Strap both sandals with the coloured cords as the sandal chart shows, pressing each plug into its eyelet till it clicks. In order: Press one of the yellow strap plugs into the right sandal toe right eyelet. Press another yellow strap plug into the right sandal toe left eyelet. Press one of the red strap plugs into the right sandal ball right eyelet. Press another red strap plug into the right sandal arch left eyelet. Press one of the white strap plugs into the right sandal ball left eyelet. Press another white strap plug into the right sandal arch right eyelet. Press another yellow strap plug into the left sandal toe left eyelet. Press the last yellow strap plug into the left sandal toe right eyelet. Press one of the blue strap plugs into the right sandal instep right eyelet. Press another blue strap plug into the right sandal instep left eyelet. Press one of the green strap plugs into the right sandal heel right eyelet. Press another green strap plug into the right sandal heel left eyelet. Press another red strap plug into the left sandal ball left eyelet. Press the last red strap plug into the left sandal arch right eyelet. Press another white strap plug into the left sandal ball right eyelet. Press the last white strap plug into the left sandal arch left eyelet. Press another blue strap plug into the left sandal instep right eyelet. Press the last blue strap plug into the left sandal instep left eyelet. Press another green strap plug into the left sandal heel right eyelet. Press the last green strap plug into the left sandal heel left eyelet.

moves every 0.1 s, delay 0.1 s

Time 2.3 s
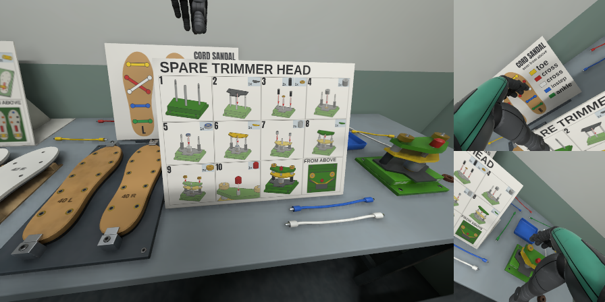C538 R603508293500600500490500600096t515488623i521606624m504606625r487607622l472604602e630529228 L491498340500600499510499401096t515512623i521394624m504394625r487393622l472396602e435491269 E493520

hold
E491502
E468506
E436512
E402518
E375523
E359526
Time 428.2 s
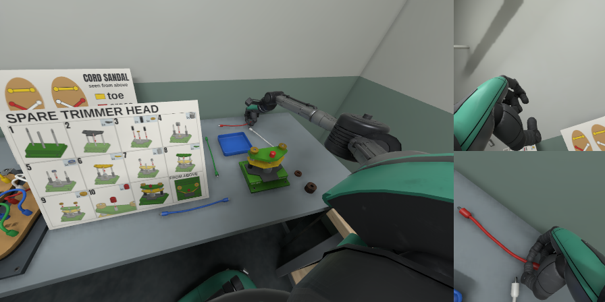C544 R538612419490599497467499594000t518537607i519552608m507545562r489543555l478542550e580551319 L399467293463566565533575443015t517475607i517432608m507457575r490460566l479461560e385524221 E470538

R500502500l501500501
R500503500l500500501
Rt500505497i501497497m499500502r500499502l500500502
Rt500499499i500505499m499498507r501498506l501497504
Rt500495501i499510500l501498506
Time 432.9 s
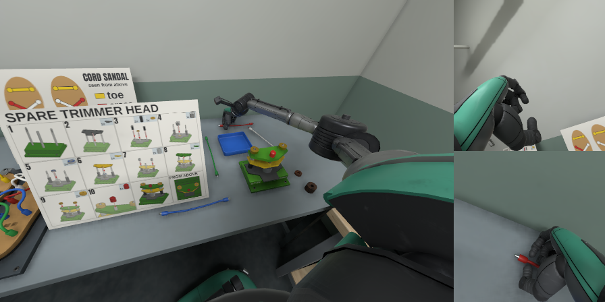C545 R506613412476597497488500599007t518531606i518562607m506543574r490540566l478539559e572553322 L399467293463566565533575443015t517475607i517432608m507457575r490460566l479461560e385524221 E470538

R500502500
R500502499
R500503499
R500504500
R500500500
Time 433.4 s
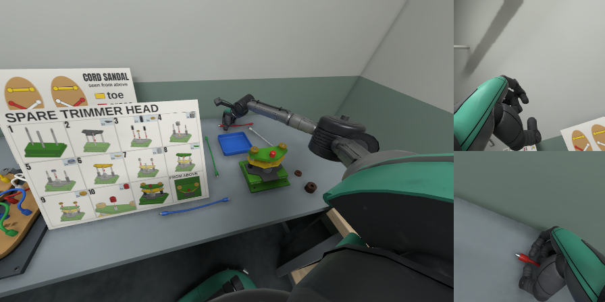C545 R506614412476597497488500599007t518531606i518562607m506543574r490540566l478539559e572554322 L399467293463566565533575443015t517475607i517432608m507457575r490460566l479461560e385524222 E470538

Ri499501501
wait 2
Rt500500501
R500500500
Rt500505500i501495500
hold
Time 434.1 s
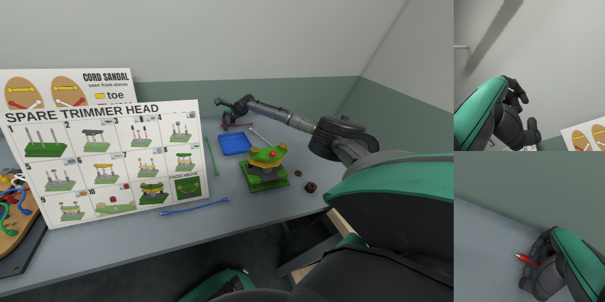C545 R506613412476597497488500599007t518531606i518563608m506543574r490540566l478539559e572554322 L399467293463566565533575443015t517475607i517432608m507457575r490460566l479461560e385524222 E470538

Ri501495500
Ri501495500
Ri500495500
Rt500501500i500495500
Rt500502500i500497500
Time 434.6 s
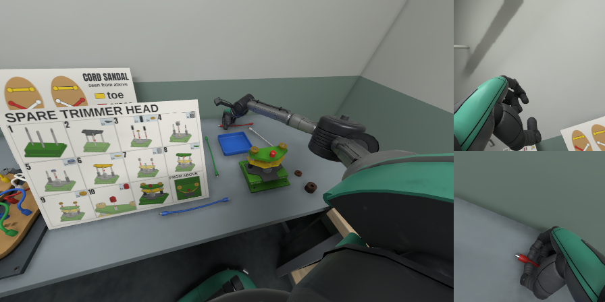C545 R506613412476597497488500599000t518536606i519555608m506543574r490540566l478539559e572554322 L399467293463566565533575443015t517475607i517432608m507457575r490460566l479461560e385524222 E470538

Rt500503499i501496498
Rt501510494i502489493m500500497r500500497l501500498
Rt502516490i504484489
R500499500t501511494i502488493m500500497r500500497l501501497
R500495500t500508496i500492496m500500497r500500497
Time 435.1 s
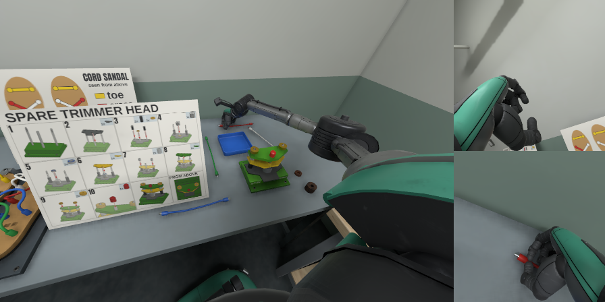C545 R506614412476597497488500599000t518537606i520552607m506543572r490540564l479539557e572554322 L399467293463566565533575443015t517475607i517432608m507457575r490460566l479461560e385524221 E470538

R501492498m500500497r500500497l501500498
R501490495m500500497r500500497l500500498
R501492495m500500497r500500497l500500498
R500495497m500500497l500500498
Rm500500497r500501497l500501498
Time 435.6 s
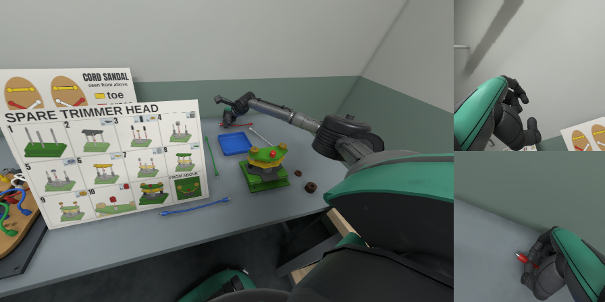C545 R506610411476597497488500599000t518537606i519552608m506544568r490540560l479540554e574553321 L399467293463566565533575443015t517475607i517432608m507457575r490460566l479461560e385524222 E470538

Rm500500497l500501498
Rl500501498
R502493500m500501498r500501499
R507481501l500501499
R512467502m500501499r500501499
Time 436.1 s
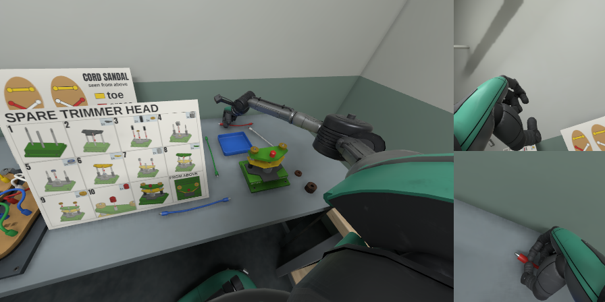C545 R506609410476597497488500599000t518537606i519552608m507544564r490541557l478541551e575552321 L399467293463566565533575443015t517475607i517432608m507457575r490460566l479461560e385524221 E470538

R516456502r500501499
R517449502
R517447502t501510495i502491494r499501499
R511448499501498498500t501512494i502489493
R500448494503495495500t501509496i502492495e503481501
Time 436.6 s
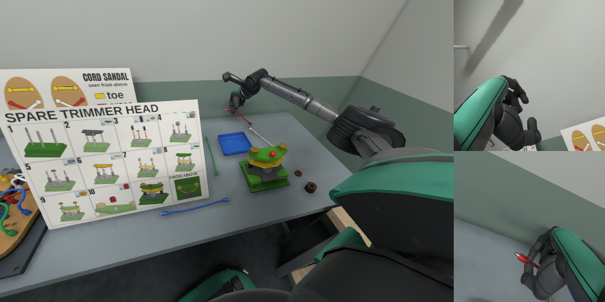C545 R514587411476597497488500599000t518537606i519552608m507545563r490542556l478542551e581545320 L399467293463566565533575443015t517475607i517432608m507457575r490460566l479461560e385524222 E470538

R486451489505492492500t501511495i502490494r500501500
R475454485506490490500t501510495
R467458482507488488500t501511494
R465459481507488488500t501510495
R465459481508488488500t501509495i502491495
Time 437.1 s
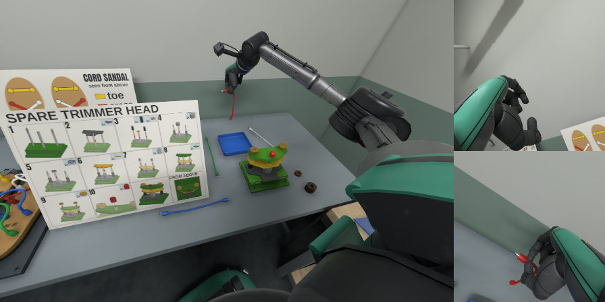C544 R505561405492600505471493595000t518537606i519552608m507545563r490543556l478542551e576536324 L399467293463566565533575443015t517475607i517432608m507457575r490460566l479461560e385524221 E470538

R466459481508487488500
R466459480508487488500e475480507
R466460480507488488500e474478505
R467462482507488488500e471478504
R469464483507489489500
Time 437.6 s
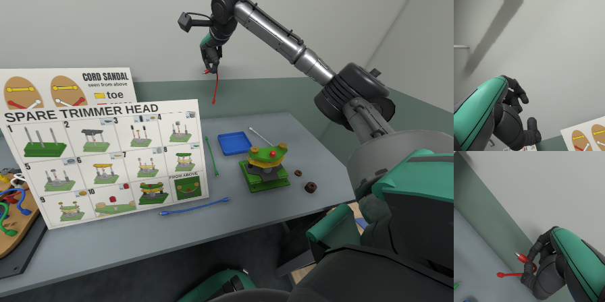C545 R490542396509598518451489586000t518537606i519552608m507545563r490543556l478542551e566528326 L399467293463566565533575443015t517475607i517432608m507457575r490460566l479461560e385524222 E470538

R474469485506491491500
R481476488505493493500
R488484493503495496500
R495493497
hold
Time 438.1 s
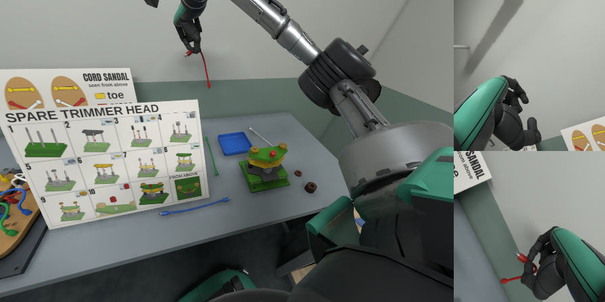C545 R478527390520593529437490577000t518537606i519552608m507545563r490543556l478542551e554520327 L399467293463566565533575443015t517475607i517432608m507457575r490460566l479461560e385524222 E470538

hold
hold
hold
B500501500
B500505500
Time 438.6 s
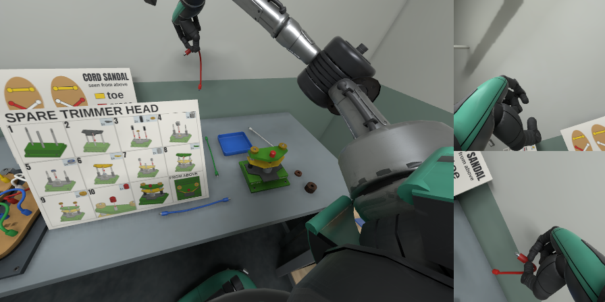C545 R478527390520594529437489577000t518537606i519552608m507545563r490543556l478542551e554520327 L399467293463566565533575443015t517475607i517432608m507457575r490460566l479461560e385524221 E470538

B499511500
B499518500
B499524500
B499530501
B498536501
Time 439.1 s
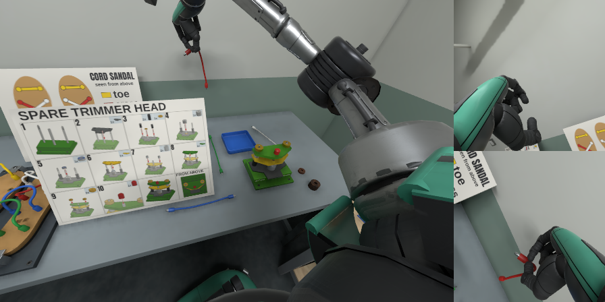C545 R478527390520594529437489577000t518537606i519552608m507545563r490543556l478542551e554520327 L399467293463566565532575443015t517475607i517432608m507457575r490460566l479461560e384524221 E470538

B498541501
B497546500
B497550501
B497554501
B497558501
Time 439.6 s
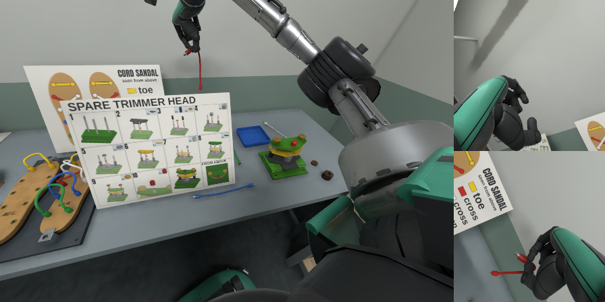C545 R478527390520594529437489577000t518537606i519552608m507545563r490543556l478542551e554520326 L399467293463566565533575442015t517475607i517432608m507457575r490460566l479461560e384524221 E470538

B497561500
B497562501
R499499499 B497563501
B496564501
B497564501
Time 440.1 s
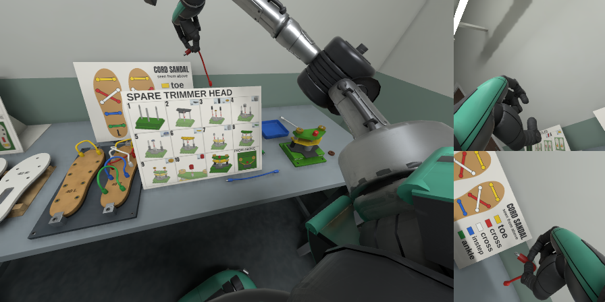C545 R478527390520594529436490577000t518537606i519552608m507545563r490543556l478542551e554520327 L399467293463566565533575443015t517475607i517432608m507457575r490460566l479461560e385524221 E470538

B497563501
B497562501
B496559501
B497557501
B497553501
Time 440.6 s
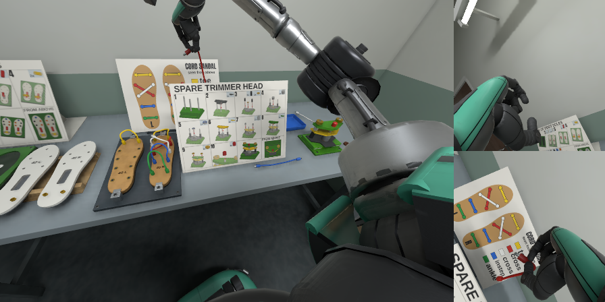C545 R478527390520593529437490577000t518537607i519552608m507545563r490543556l478542551e555520327 L399467293463566565533575443015t517475607i517432608m507457575r490460566l479461560e385524222 E470538

B498550501
B498545501
B498540500
B498534500
R503500500500500500500 B498529500
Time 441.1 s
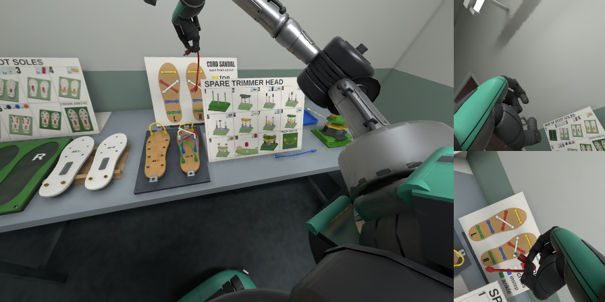C544 R478527390520593529436490577000t518537607i519552608m507545563r490543556l478542551e555520327 L399467293463566565533575443015t517475607i517432608m507457575r490460566l479461560e386524222 E470538

B499523501
B499516501
B500509500
R502500502
hold
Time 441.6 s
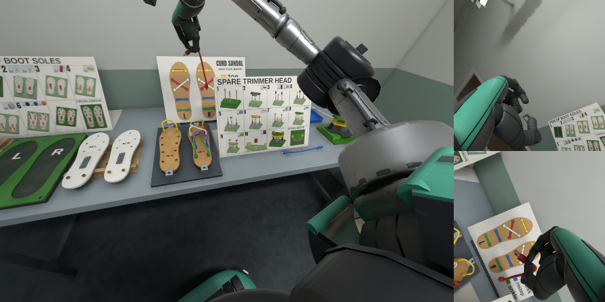C544 R478527390520593530436490577000t518537607i519552608m507545563r490543556l478542551e555520327 L399467293463566565533575443015t517475607i517432608m507457575r490460566l479461560e386524222 E470538

hold
hold
hold
hold
R500500500
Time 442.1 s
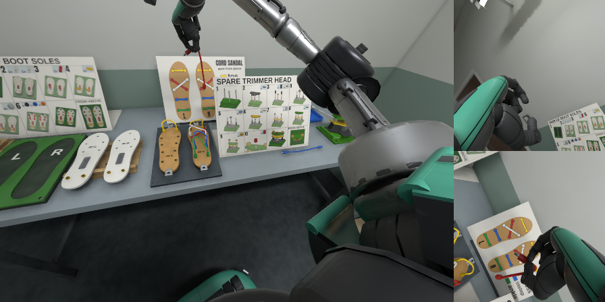C545 R478527390520593529436490577000t518537607i519552608m507545563r490543556l478542551e554520327 L399467293463566565533575443015t517475607i517432608m507457575r490460566l479461560e385524222 E470538

hold
hold
hold
R495507490502497497500
R490515479504494494500
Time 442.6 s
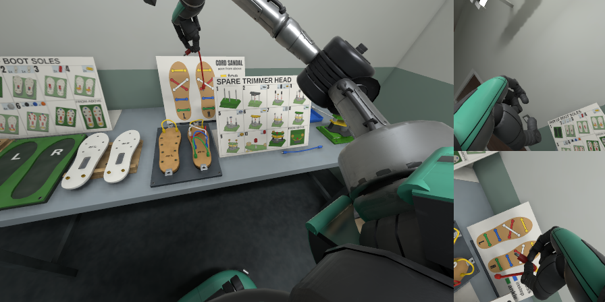C545 R478527390520593529437490577000t518537607i519552608m507545563r490543556l478542551e554520327 L399467293463566565533575443015t517475607i517432608m507457575r490460566l479461560e385524221 E470538

R486524468505492491500
R484528462506491490500t501511494i502489493
R482531459507489489500t501513493i503488492
R482531459507489489500t501515491i503486490
R482531459506489489500t502516490i503485489e493505501
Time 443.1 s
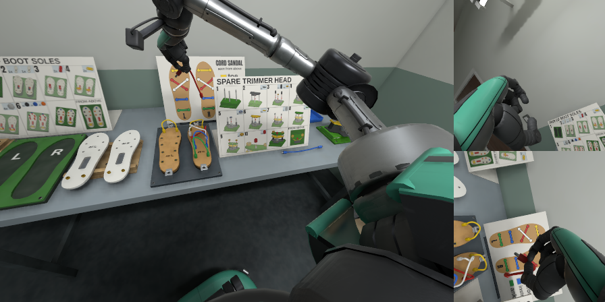C545 R471539375528586542425493565000t518537607i519552608m507545563r490543556l478542551e555525327 L399467293463566565533575443015t517475607i517432608m507457575r490460566l479461560e385524221 E470538

R482532459506489489500t502518489i504483488e489505501
R482531458507489489500t502519488i504483487e486505501
R482532458507489488500e481505500
R482531459507489488500
R482532461506490489500
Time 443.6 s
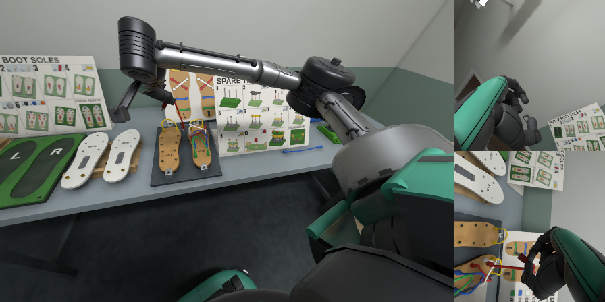C545 R461555354535573559413502549000t518538606i519552608m507545563r490543556l478542551e549528328 L399467293463566565533575442015t517475607i517432608m507457575r490460566l479461560e385524222 E470538

R481538470505491490500t502517490i504484489
R480540483505492492500t501512493i502488492m500501499r500500499
R482540505503495495500t501509495i502491495l500500499
R484537524501497498500i502490494e490512498
R486531538t501512493i502488492e495510499
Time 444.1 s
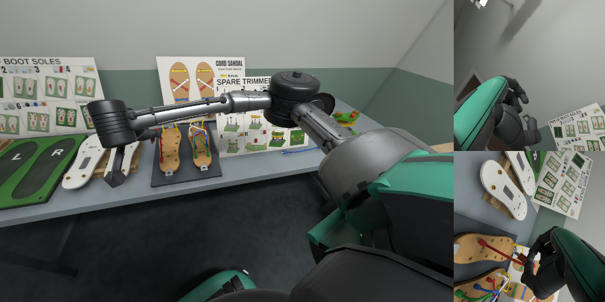C544 R451574344536561570408513536000t518538607i519552608m507546562r490543555l478542551e537534327 L399467293463566565533575443015t517475607i517432608m507457575r490460566l479461560e385524222 E470538

R488525545t501514492i503487491m500499501l501500501e496509499
R490522548t501516491i503485490r500500501
R490520548t502517489i504484488
R491520544t502519488i504482487
R492518540
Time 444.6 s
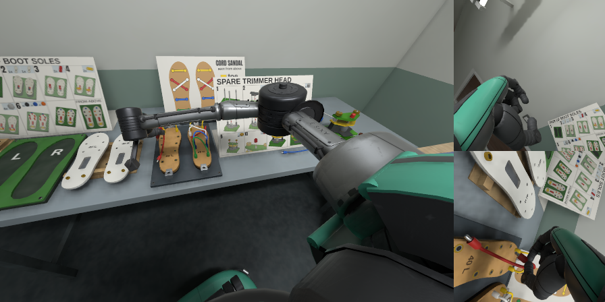C545 R445588365536561570408514536000t518538607i519552608m507545563r490543556l478542551e534540326 L399467293463566565533575443015t517475607i517432608m507457575r490460566l479461560e385524221 E470538

R494515532
R496511525
R498505514
hold
Rt501515491i503486490r500500499
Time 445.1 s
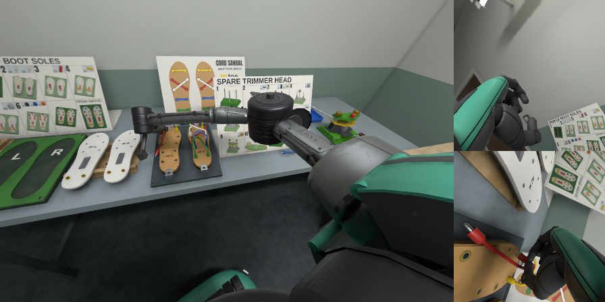C545 R442595380536561570408514536000t518538607i519552608m507545563r490543556l478542551e529544324 L399467293463566565533575443015t517475607i517432608m507457575r490460566l479461560e385524221 E470538

R500499500t501511494i502490493m500501499r500501499l500500499
R500498500t501509495i502491495
R502489495i502491494e504491502
R506477488
R509465481t501511494i502490493m500499501l500500501
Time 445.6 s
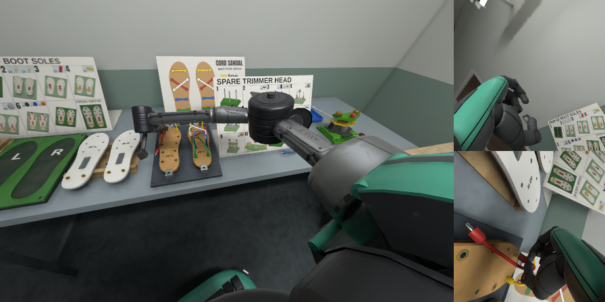C545 R442594379536561571407513535000t518537607i519552608m507546562r490544555l478542550e530543324 L399467293463566565533575443015t517475607i517432608m507457575r490460566l479461560e385524221 E470538

R512460476t501513493i503488492r500499500
R515461470t501514492i503487491
R517467464t501516490i503485489e517483504
R519474459t502518489i504484488e516485503
R521480456t502519487i504482486e514488502
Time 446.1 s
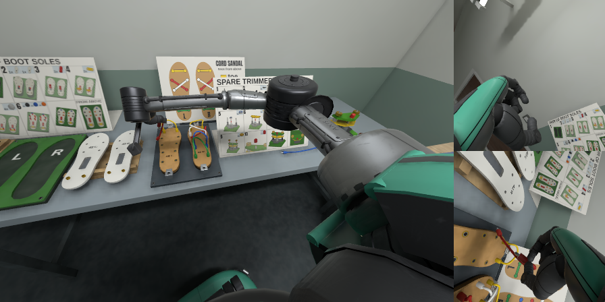C545 R449574364535561571407512535000t518538607i519552608m507545563r490543556l478542551e540533327 L399467293463566565533575443015t517475607i517432608m507457575r490460566l479461560e385524221 E470538

R520484458i504482487
R518485462
R515488469
R511491476
R506495487
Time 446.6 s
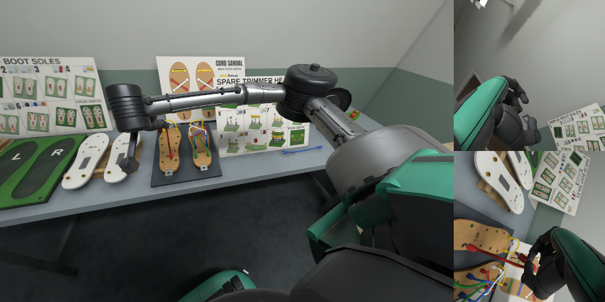C545 R458567346535561571407512535000t518538607i519552608m507545563r490543556l478542551e545530328 L399467293463566565533575443015t517475607i517432608m507457575r490460566l479461560e385524222 E470538

Rt502517489i504484488
Rt501513493i502488492m500501499r499501500l501500499
Rt501509495i502491495
Ri502491494
hold
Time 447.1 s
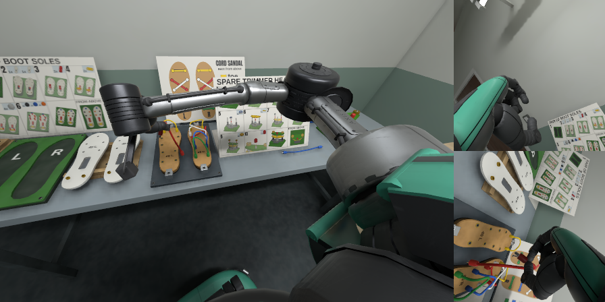C545 R459566343535561571407513535000t518537607i519552608m507545562r490543556l478542550e545530328 L399467293463566565533575443015t517475607i517432608m507457575r490460566l479461560e385524221 E470538

Rm500500501
Rl500500501
hold
hold
hold
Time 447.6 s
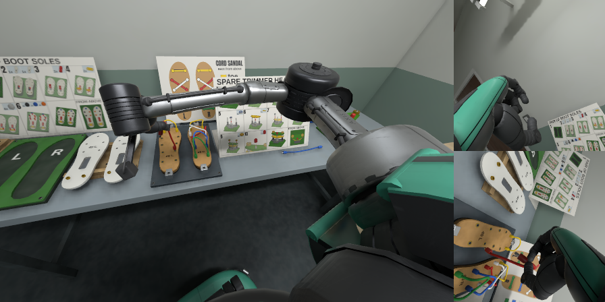C545 R459566343536561571407513535000t518537607i519552608m507546562r489544556l478542551e545530328 L399467293463566565533575443015t517475607i517432608m507457575r490460566l479461560e385524221 E470538

hold
hold
hold
hold
hold
